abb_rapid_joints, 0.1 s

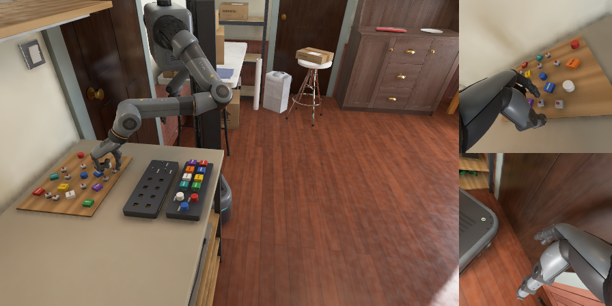R joints -59 14 0 98 45 -22 -40, 28 -368 568, -25 1 -97, 97 0 -25, 96, tips 17 -13 122, 29 106 123, 6 107 125, -18 107 121. L joints -31 40 18 122 49 -58 -5, 393 472 858, 1 0 -100, -100 7 -1, 22, tips 17 -20 124, 26 -73 125, 6 -44 75, -13 -40 67. Torso joints 689. Base. Camera 271 1337 1468, -30 -76 -58, -93 36 1
T_ROB_R: MoveAbsJ [-58.8,13.6,0.0,97.5,45.3,-22.3,-39.8], vmax, fine, tool0;
T_ROB_R: g_MoveTo 96.0;
T_ROB_R: Set_thumb [16.8,-12.7,121.9];
T_ROB_R: Set_index [29.1,106.0,123.5];
T_ROB_R: Set_middle [5.6,107.0,124.6];
T_ROB_R: Set_ring [-18.0,106.8,121.1];
T_ROB_L: MoveAbsJ [-31.1,40.0,18.3,122.0,48.8,-58.4,-5.3], vmax, fine, tool0;
T_ROB_L: g_MoveTo 22.3;
T_ROB_L: Set_thumb [16.9,-19.7,123.5];
T_ROB_L: Set_index [25.9,-73.0,124.9];
T_ROB_L: Set_middle [5.6,-43.9,75.2];
T_ROB_L: Set_ring [-13.1,-39.9,67.1];
Set_torso [689.4];
Set_base [0.0,0.0,0.0];

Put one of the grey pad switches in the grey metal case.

T_ROB_L: MoveAbsJ [-31.0,39.9,17.7,121.2,48.9,-57.6,-6.2], vmax, fine, tool0;
T_ROB_L: g_MoveTo 22.1;
T_ROB_L: Set_thumb [16.9,-20.1,123.5];
T_ROB_L: Set_index [25.7,-73.1,124.9];
T_ROB_L: Set_middle [5.6,-43.7,74.7];
T_ROB_L: Set_ring [-13.1,-39.9,67.2];
